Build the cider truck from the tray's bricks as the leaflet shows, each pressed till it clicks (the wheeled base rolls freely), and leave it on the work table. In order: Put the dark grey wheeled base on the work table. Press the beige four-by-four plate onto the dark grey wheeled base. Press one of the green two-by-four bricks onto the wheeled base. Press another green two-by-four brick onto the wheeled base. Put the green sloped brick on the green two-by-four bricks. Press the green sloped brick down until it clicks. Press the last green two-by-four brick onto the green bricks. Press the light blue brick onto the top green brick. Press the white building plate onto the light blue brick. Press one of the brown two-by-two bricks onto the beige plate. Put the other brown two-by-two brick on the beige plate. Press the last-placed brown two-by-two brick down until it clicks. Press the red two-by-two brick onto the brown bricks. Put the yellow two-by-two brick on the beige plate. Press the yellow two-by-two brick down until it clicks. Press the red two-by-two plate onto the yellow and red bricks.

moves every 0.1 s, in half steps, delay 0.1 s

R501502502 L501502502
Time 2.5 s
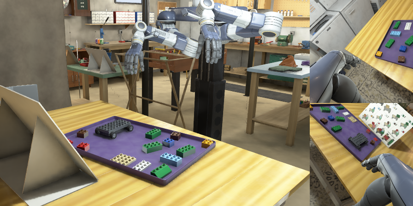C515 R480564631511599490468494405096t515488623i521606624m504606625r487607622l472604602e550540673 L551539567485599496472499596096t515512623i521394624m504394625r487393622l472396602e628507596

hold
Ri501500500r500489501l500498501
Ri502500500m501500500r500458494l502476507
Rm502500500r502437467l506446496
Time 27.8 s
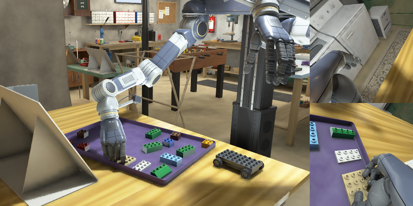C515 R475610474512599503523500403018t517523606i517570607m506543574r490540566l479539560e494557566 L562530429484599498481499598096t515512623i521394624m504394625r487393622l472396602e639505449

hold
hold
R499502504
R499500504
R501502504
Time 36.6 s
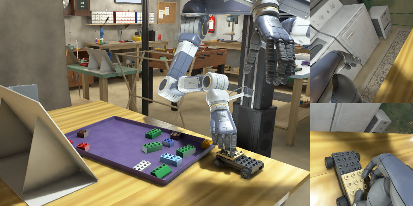C515 R561602473514599499495499400016t516526606i517568608m506545563r490543556l478542551e518574567 L562530429484599498481499598096t515512623i521394624m504394625r487393622l472396602e639505448

R501502504
R501496504
hold
hold
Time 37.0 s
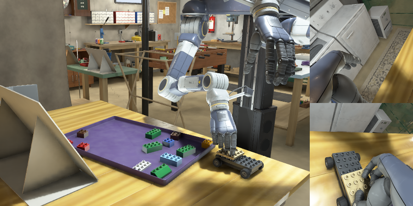C515 R561601473514599499495499400016t516526607i517567608m506545563r490543556l478542551e518574567 L562530429484599498481499598096t515512623i521394624m504394625r487393622l472396602e639505448

hold
R499500504500502500500t501506498
R497500505
hold
R499502503503500501500
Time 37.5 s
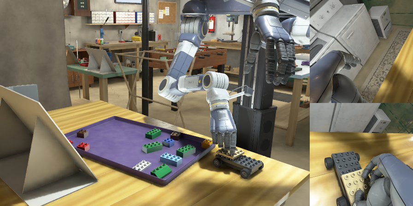C515 R561601473514599499494499400016t516526607i517567608m506545563r490543556l478542551e518574567 L562530429484599498481499598096t515512623i521394624m504394625r487393622l472396602e639505448

R501504502
R501504502500500500500
R501506504
R499508504
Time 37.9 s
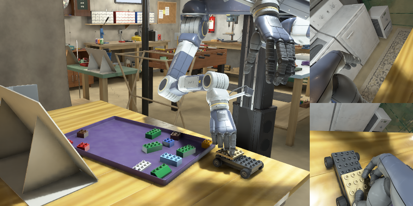C515 R561602473514599500494500400016t516526607i517567608m506545563r490543556l478542551e518574567 L562530429484599498481499598096t515512623i521394624m504394625r487393622l472396602e639505448

hold
hold
hold
hold
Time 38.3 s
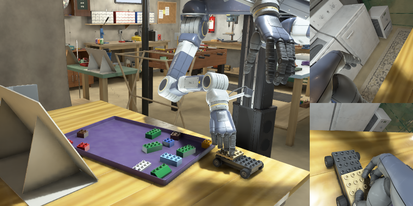C515 R561602473514599499495500400016t516526607i517567608m506545563r490543556l478542551e518574567 L562530429484599498481499598096t515512623i521394624m504394625r487393622l472396602e639505448

hold
hold
R501518502503502501500
R501530502504502501500
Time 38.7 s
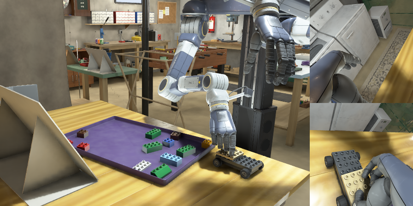C515 R561602473514599499494500400016t516526607i517567608m506545563r490543556l478542551e519574566 L562530429484599498481499598096t515512623i521394624m504394625r487393622l472396602e639505448

R499540504506500500500
R497550505511500501500
R495552506517502501500
R496550508517502501500
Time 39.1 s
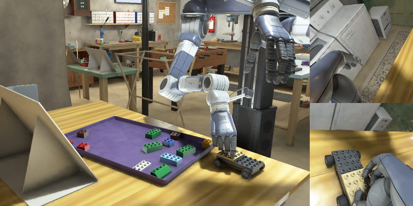C515 R561603472514599502495503400016t517525606i518567606m506545563r490543556l478542551e519572564 L562530429484599497481500598096t515512623i521394624m504394625r487393622l472396602e639505448

R497550509507502502500e497504505
R495548512499502503500
R495548512496500501500
R495548510494500502500
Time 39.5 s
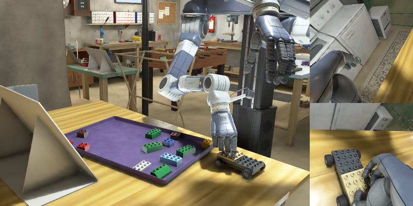C515 R561603472514599500494501400016t517526605i518568606m506545563r490543556l478542551e518573566 L562530429484599497481499598096t515512623i521394624m504394625r487393622l472396602e639505448

R497548509497502503500
hold
hold
hold
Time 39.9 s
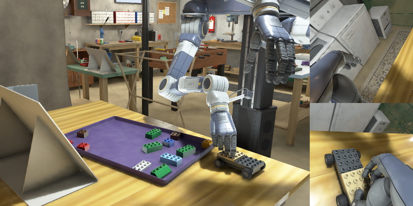C515 R561603472514599497495498400016t518526605i518568607m506545563r490543556l478542551e518574567 L562530429484599497481499598096t515512623i521394624m504394625r487393622l472396602e639505448

hold
hold
hold
hold
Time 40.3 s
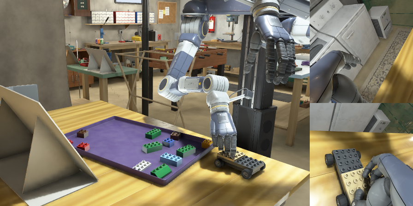C515 R561603472514599497494498400016t518526605i518568607m506545563r490543556l478542551e518574567 L562530429484599497481499598096t515512623i521394624m504394625r487393622l472396602e639505448

R497526509
R497508509504500501500
R501504504
R503504503498500501500
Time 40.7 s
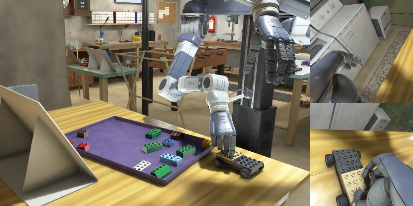C515 R560603473514599500494501400016t517526606i517568607m506545563r490543556l478542551e518574566 L562530428484599498481499598096t515512623i521394624m504394625r487393622l472396602e639505448

hold
hold
hold
hold
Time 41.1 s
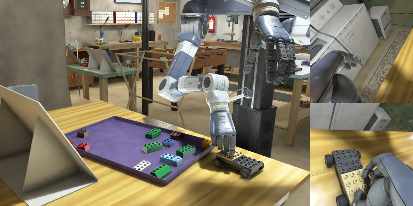C515 R561603473514599499494500400016t517526606i517568608m506545563r490543556l478542551e518574567 L562530429484599498481499598096t515512623i521394624m504394625r487393622l472396602e639505448

hold
hold
hold
hold
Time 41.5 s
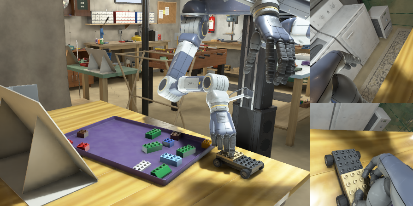C515 R561603473514599499494500400016t517526606i517568608m506545563r490543556l478542551e518574567 L562530429484599498481499598096t515512623i521394624m504394625r487393622l472396602e639505448

hold
Re480486490
Re465474484
Rt501506498e463470482
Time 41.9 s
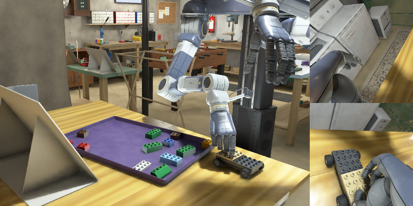C515 R561603473514599499494500400016t517526606i517568608m506545563r490543556l478542551e514571565 L562530429484599498481499598096t515512623i521394624m504394625r487393622l472396602e639505448

Re463468482
Re472474486
R499506504
hold
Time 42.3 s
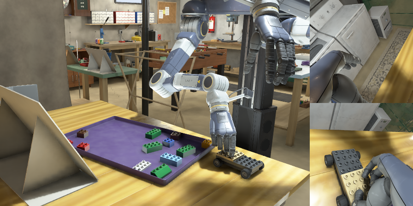C515 R561603473514599499494500400016t517526606i517568608m506545563r490543556l478542551e509567563 L562530429484599498481499598096t515512623i521394624m504394625r487393622l472396602e639505448

hold
hold
R501502502t501505498i501494498
R501500502t500502499i500498499
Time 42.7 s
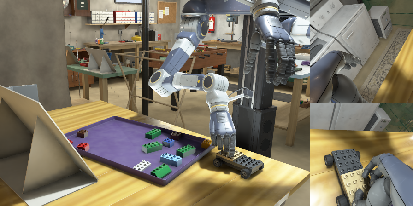C515 R561603473514599499494500400016t517526606i517568608m506545563r490543556l478542551e509567563 L562530429484599498481499598096t515512623i521394624m504394625r487393622l472396602e639505448

R501498502t500499500i500501500
R501494502t500498500i500502500
R501484502t500497500i500503500
R499472504m500499503r500498502l500499502
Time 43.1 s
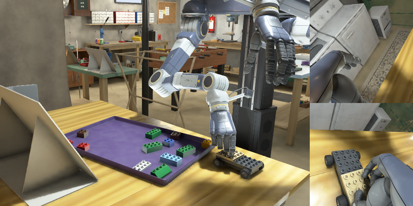C515 R561602473514599499494500400017t517525606i517569608m506545563r490543556l478542551e509566563 L562530429484599498481499598096t515512623i521394624m504394625r487393622l472396602e639505448

R496468508m500498507r500499504
R491468511m500498507r500497504l501498505
R481474521m500499507r500499506l500499503
R470480531m500500505r500499503
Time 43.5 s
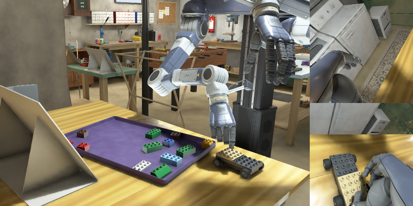C515 R559595474514599499494500400019t517523606i517571608m506543569r490541560l478540555e507565563 L562530429484599498481499598096t515512623i521394624m504394625r487393622l472396602e639505448

R463486537r500500502l501498503e475500527
R465488536m500501502r500500502l501499503e475498527
R478494524
Rr500500502
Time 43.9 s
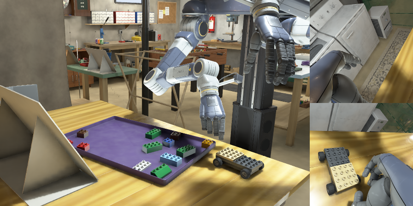C515 R552591481514599499494500400019t517523606i517571608m506543574r490540564l479539558e503567570 L562530429484599498481499598096t515512623i521394624m504394625r487393622l472396602e639505448

Rr500500502l500500501
Rl500500501
hold
Rt500498504i499504506m500500504
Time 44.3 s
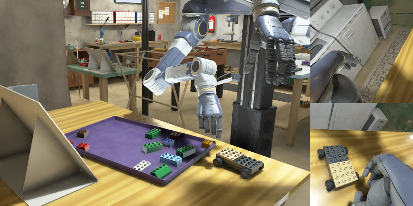C515 R552591481514599499494500400019t517523606i517571608m506544574r490540566l479539559e503566570 L562530428484599498481499598096t515512623i521394624m504394625r487393622l472396602e639505449

R499500504t501489513i500515515m499502521
Rt500477517i501527516m499522542
Rt499470512i506527509m500555544
Rt498476504i506518501m501553528
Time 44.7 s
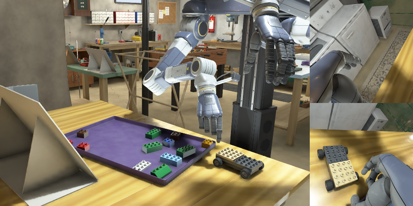C515 R551591482514599499494500400052t517506622i517593625m505553608r490540566l479539559e503566570 L562530429484599498481499598096t515512623i521394624m504394625r487393622l472396602e639505449

Rt498487499i504505500m501537508
Ri503503500m501518501
Rm500509500
hold
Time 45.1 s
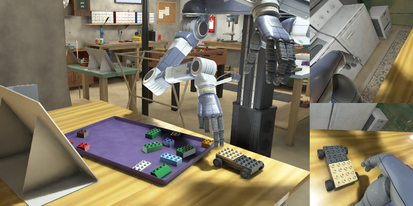C515 R551591481514599499494500400096t515488623i523605624m506604626r490540566l479539559e503566570 L562530429484599498481499598096t515512623i521394624m504394625r487393622l472396602e639505449

R497502505500502500500t500509501i500496501m500496499
R481504521499506498500t500515502i500489501m500488500
R463504537499510496500t500508501i500489500m500488500
R447506551498516494500t500505500m500495500
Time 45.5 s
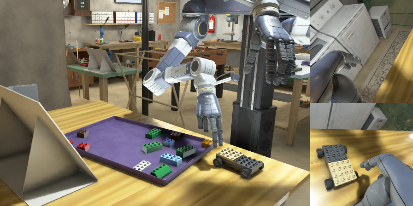C515 R549591484514599499491500400083t515499625i524596627m506598625r490540566l479539559e502569575 L562530428484599498481499598096t515512623i521394624m504394625r487393622l472396602e639505448

R436506562499518492500t500503500i500500499m500495500
R429508569499520492500t500503500i500501500m500498500e506528586
R426508570498522492500t500510501i500496501m500493500r500500498l500500499
R424508570498522492500t500502500i500499500m500499500r499500500l501500500
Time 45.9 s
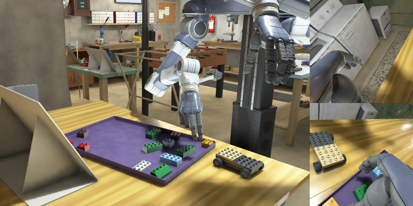C515 R534592497520598495477499403075t515502625i524593626m506592625r490540566l479539559e506577596 L562530429484599498481499598096t515512623i521394624m504394625r487393622l472396602e639505449

R424508572499522492500t500508500i500496500m500496500r500500499l500500499
R424510572498522492500t500496499i500501499m500501500r500500501l500500501e551518576
R424510572498520494500e555512567
R427510574498520492500e553508554
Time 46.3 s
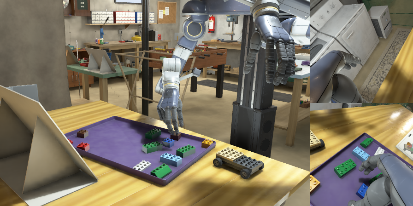C515 R518593512524596488460499408068t515507625i524590625m506589625r490540565l478539559e520582613 L562530429484599498481499598096t515512623i521394624m504394625r487393622l472396602e639505449

R430510571498520492500e541502550
R437510564498518494500
R446512555499516496500
R464520539499510496500
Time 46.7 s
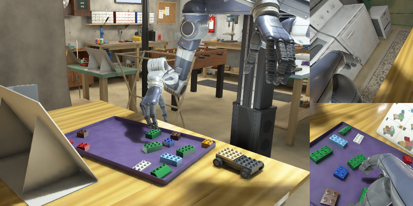C515 R503594525527595482447499415073t515503624i524591625m506590625r490540566l478539560e528582624 L562530429484599498481499598096t515512623i521394624m504394625r487393622l472396602e639505449

R480524523499506498500
R492518513
hold
hold
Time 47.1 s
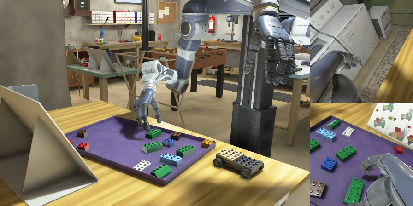C515 R499598529528594480444499417073t515503624i524591625m506590625r490540566l478539560e529581627 L562530429484599498481499598096t515512623i521394624m504394625r487393622l472396602e639505449

hold
hold
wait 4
R503516503
R503530503
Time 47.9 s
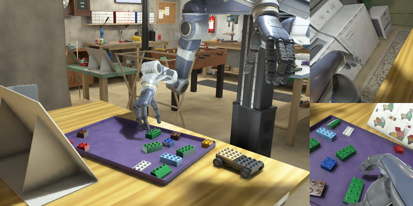C515 R499599529528594480444499417073t515503624i524591625m506590625r490540566l478539560e530581627 L562530429484599498481499598096t515512623i521394624m504394625r487393622l472396602e639505449

R501534504498500501500
R501534504
R501528504
R501522504
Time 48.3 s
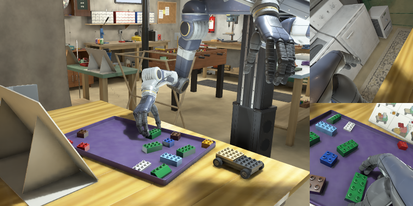C515 R499606529527594480444499417073t515503624i524591625m506590625r490540566l478539560e530580630 L562530429484599498481499598096t515512623i521394624m504394625r487393622l472396602e639505449

R503512503
hold
hold
hold
Re481494506
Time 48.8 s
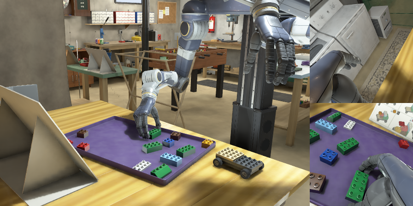C515 R499607529527594479444498417073t515503624i524591625m506591625r490540566l478539560e530579631 L562530429484599498481499598096t515512623i521394624m504394625r487393622l472396602e639505448

R501506504e458482520
Re447472523
Re444468522
R501504502m500500501e453472517
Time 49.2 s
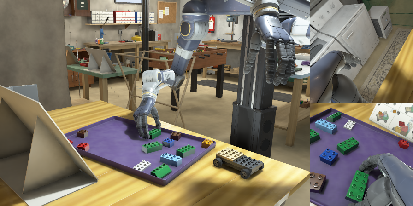C515 R499607529527594479444498417073t515503624i524591625m506591625r490540566l478539560e521574636 L562530429484599498481499598096t515512623i521394624m504394625r487393622l472396602e639505448

Re475486506
Rm500501501
hold
hold
Rt500506500i500494500m500495500
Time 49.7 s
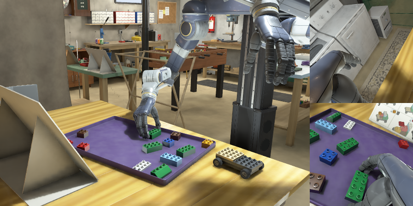C515 R499607529527594479444498417073t515503624i524591625m507590625r490540566l478539560e518572637 L562530429484599498481499598096t515512623i521394624m504394625r487393622l472396602e639505448

hold
Rt500506500i500494500
Rt500505500i500494500m499495500
Rt500505500i500494500m499495500
